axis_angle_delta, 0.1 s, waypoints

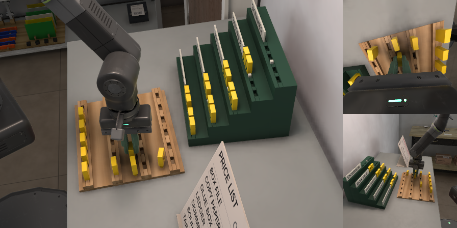R 334 -343 49, 0 0 -100, -84 55 0, 11. Base. Camera 49 -1020 901, 36 60 -72, 82 -57 -6

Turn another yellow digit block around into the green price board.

position: 0.1 0.0 2.2; rotation: -0.74 -0.67 0.00 0.1; gripper: 0.0
